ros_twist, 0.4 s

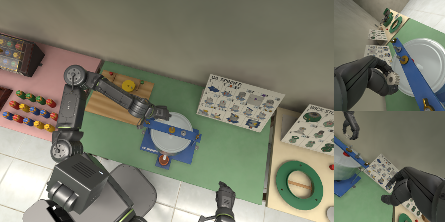R 423 -331 1148, 29 17 -94, 82 47 34, 15, tips 12 20 104, 13 59 106, 5 37 62, -8 34 55, -18 33 50. L 482 76 1084, 16 15 -98, -68 74 0, 28, tips 13 -17 104, 20 -57 105, 5 -58 105, -9 -36 47, -18 -35 42. Base. Camera 241 -163 2055, 27 24 -93, 72 -69 3

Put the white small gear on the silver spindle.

right_twist: {linear: {x: 0.000, y: -0.002, z: 0.000}, angular: {x: 0.00, y: 0.00, z: 0.00}}
right_gripper: {position: 0.015}
right_thumb: {thumb_x: 0.000, thumb_y: 0.000, thumb_z: 0.000}
right_index: {index_x: 0.000, index_y: 0.000, index_z: 0.000}
right_middle: {middle_x: 0.000, middle_y: 0.000, middle_z: 0.000}
right_ring: {ring_x: 0.000, ring_y: 0.000, ring_z: 0.000}
right_little: {little_x: 0.000, little_y: 0.000, little_z: 0.000}
left_twist: {linear: {x: 0.008, y: -0.121, z: 0.025}, angular: {x: -0.01, y: 0.00, z: -0.29}}
left_gripper: {position: 0.013}
left_thumb: {thumb_x: -0.001, thumb_y: -0.012, thumb_z: -0.002}
left_index: {index_x: 0.000, index_y: 0.006, index_z: -0.002}
left_middle: {middle_x: 0.000, middle_y: 0.005, middle_z: -0.002}
left_ring: {ring_x: 0.000, ring_y: 0.000, ring_z: 0.000}
left_little: {little_x: 0.000, little_y: 0.000, little_z: 0.000}
cmd_vel: {linear: {x: 0.000, y: 0.000}, angular: {z: 0.000}}
